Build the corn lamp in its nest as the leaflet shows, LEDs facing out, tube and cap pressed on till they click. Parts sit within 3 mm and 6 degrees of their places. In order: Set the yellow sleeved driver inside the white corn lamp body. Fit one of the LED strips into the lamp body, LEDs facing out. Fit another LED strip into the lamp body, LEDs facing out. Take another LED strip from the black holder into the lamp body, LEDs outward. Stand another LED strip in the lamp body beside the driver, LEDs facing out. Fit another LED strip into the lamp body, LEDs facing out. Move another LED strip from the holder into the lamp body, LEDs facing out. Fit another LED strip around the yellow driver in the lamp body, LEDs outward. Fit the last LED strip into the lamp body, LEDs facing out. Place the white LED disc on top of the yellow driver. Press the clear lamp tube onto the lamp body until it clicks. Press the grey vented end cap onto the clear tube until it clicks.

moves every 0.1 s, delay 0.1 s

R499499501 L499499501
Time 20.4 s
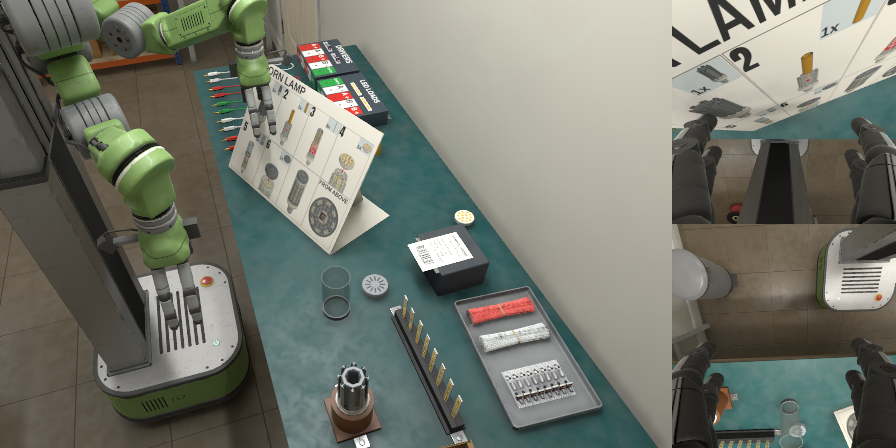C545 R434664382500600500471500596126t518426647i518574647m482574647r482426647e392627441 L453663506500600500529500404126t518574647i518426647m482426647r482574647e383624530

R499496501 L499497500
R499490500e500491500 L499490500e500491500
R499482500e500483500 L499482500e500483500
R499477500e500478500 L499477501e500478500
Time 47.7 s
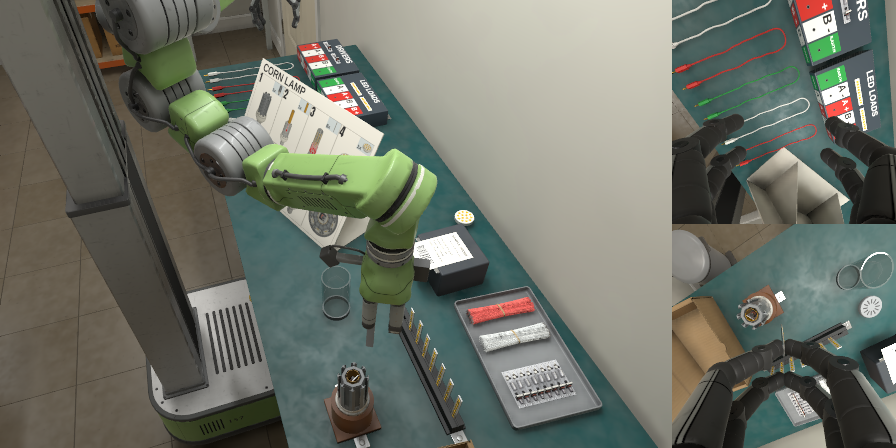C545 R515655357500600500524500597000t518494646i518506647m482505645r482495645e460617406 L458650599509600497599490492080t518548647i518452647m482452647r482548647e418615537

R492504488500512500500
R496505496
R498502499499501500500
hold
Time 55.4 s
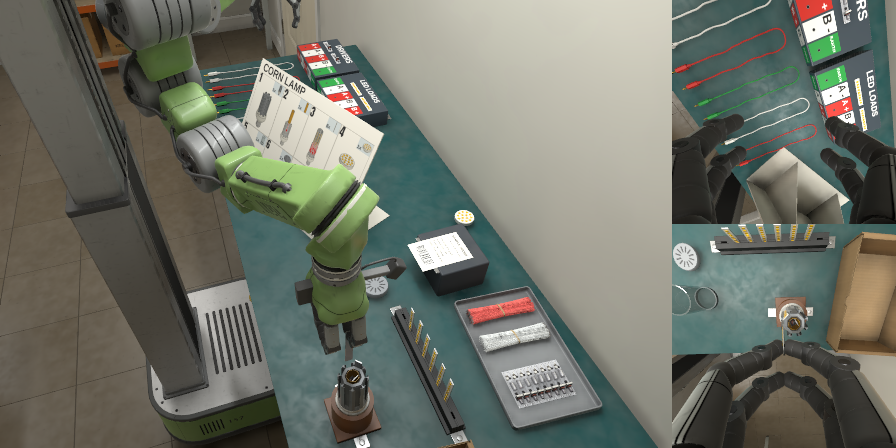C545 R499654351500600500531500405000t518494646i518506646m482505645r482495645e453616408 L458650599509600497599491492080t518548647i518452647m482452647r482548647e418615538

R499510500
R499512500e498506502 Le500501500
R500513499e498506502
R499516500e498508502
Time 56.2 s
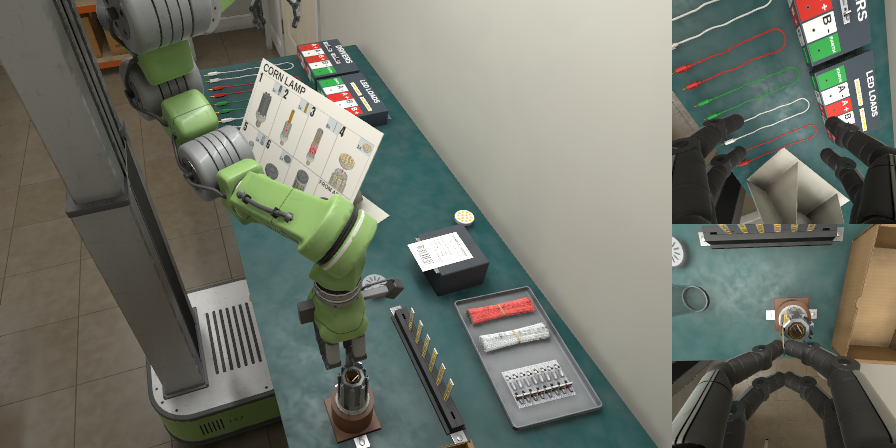C545 R499666351500600500531500405000t518494646i518506646m482505645r482495645e452623409 L458650599509600497599491492080t518548647i518452647m482452647r482548647e418616538

R499519499t500499500i500501500m500501500r500499500
R499509500t500499500i500501500m500501500r500499500
Rt500498500i500501500m500501500r500499500
Rt500498500i500502500m500502500r500498500
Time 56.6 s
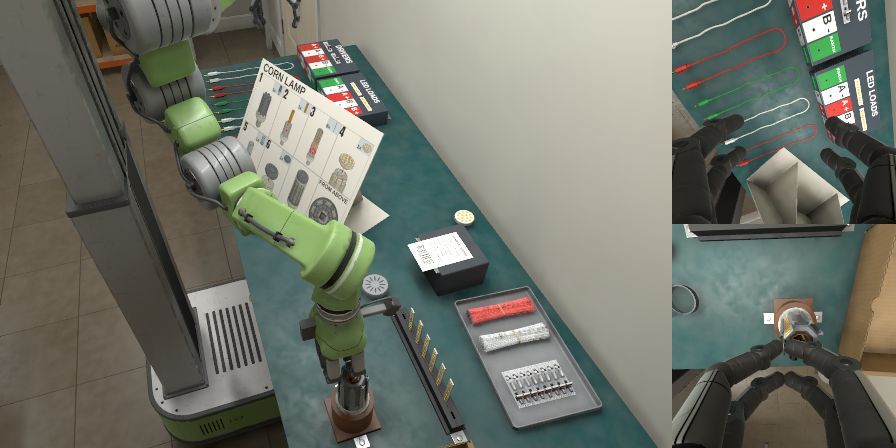C545 R499675351500600500531500405000t518492646i518508646m482507646r482493646e451628410 L458650599509600497599491492080t518548647i518452647m482452647r482548647e418616538

Rt500494500i500506500m500506500r500495500
Rm500506500r500494500
Rm500505500
R499498499r500496500
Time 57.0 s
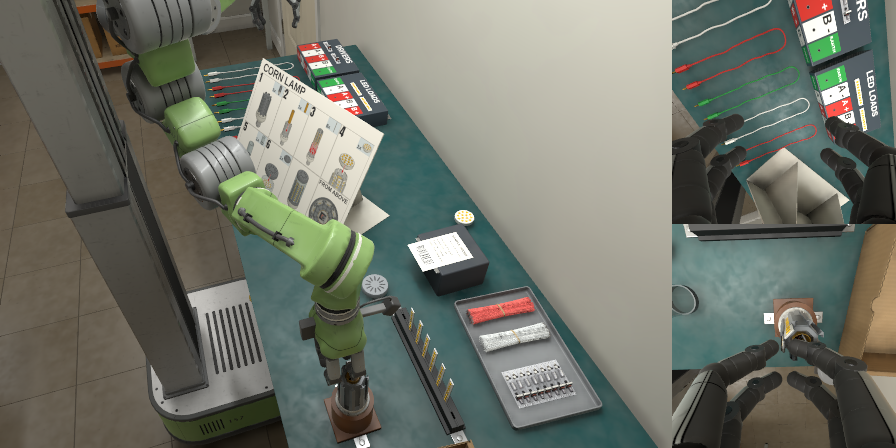C545 R499675352500600500531500405010t518487646i518513646m482511646r482489646e451628410 L458650599509600497599491492080t518548647i518452647m482452647r482548647e418616538

R499491499t500499500m500502500
R502483499500497500500m500501501r500499501
R516480498500484500500
R532483495500468500500
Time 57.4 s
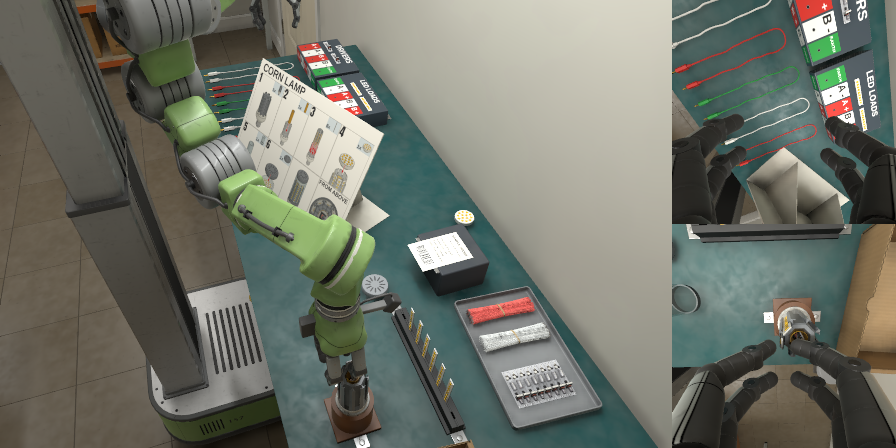C545 R499672351500600500532500405013t518485646i518515646m482514646r482485646e452626409 L458650599509600497599491492080t518548647i518452647m482452647r482548647e418616538

R546492493501455500500
R553502493501449500500
R557507494500446499500
R557509496500446499500
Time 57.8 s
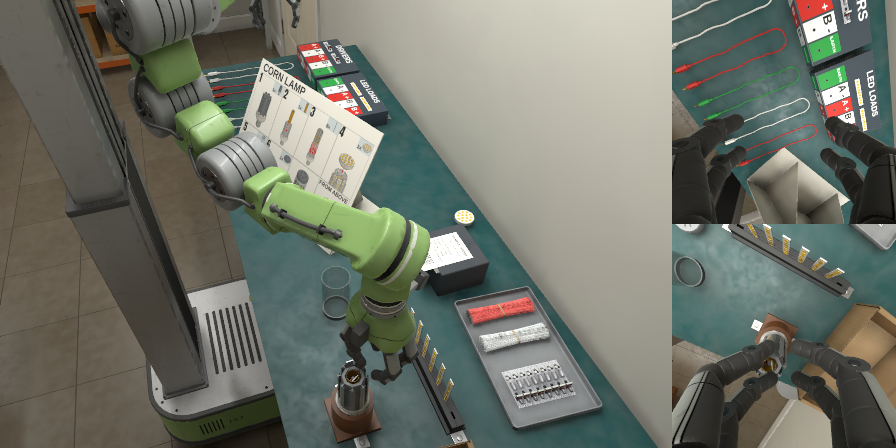C545 R516668349499600501579501438013t518485646i518515646m482515647r482485647e463620401 L458650599509600497599490492080t518548647i518452647m482452647r482548647e418616538

R557513498500446499500e539483483
R554520499500449499500
R540530500500462498500
R524537501500477498500
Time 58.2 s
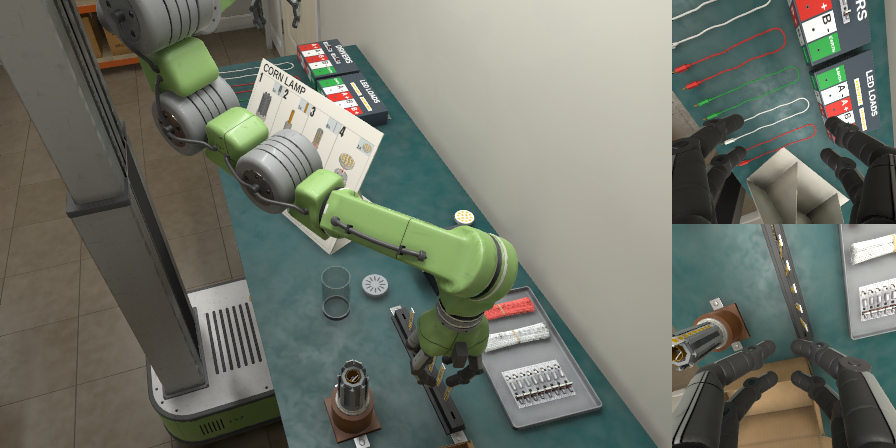C545 R540674348498600501599502510014t518485646i518515646m482515647r482485647e480613394 L458650598509600497599490492080t518548647i518452647m482452647r482548647e418616538

R509532501500490498500
R502520500499497498500
R498510500
hold
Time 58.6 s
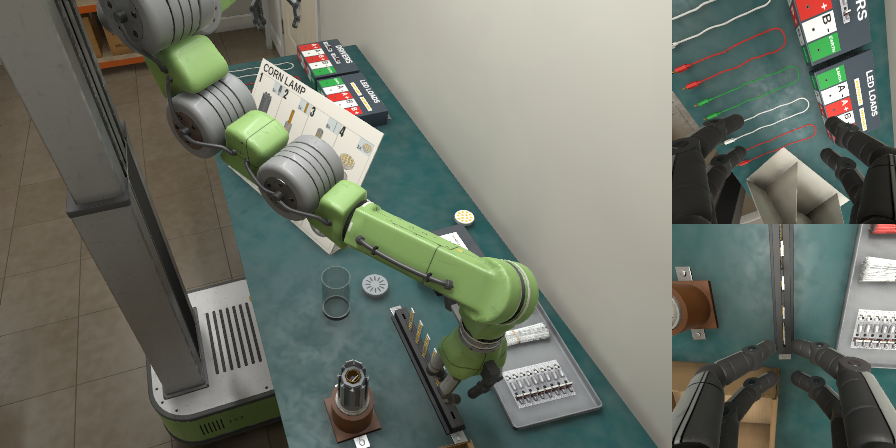C545 R547687348499600501595501531014t518485646i518515646m482515647r482485647e485615392 L458650598509600497599491492080t518548647i518452647m482452647r482548647e418616538

hold
R499500501500500500500
hold
R499500500
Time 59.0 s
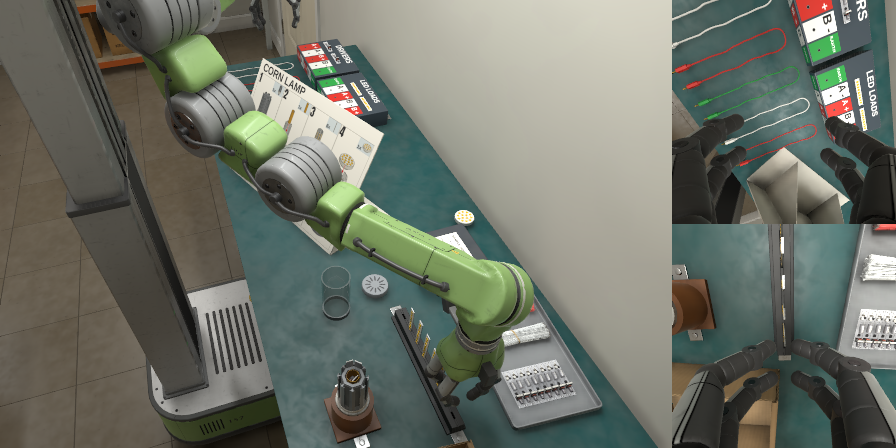C545 R547688348500600500595500531014t518485646i518515646m482515647r482485647e485616392 L458650599509600497599491492080t518548647i518452647m482452647r482548647e418616538

R499504500
R499509501t500502500i500498500m500496500r500504500
R499510501t500505500i500495500m500494500r500506500
R500509501
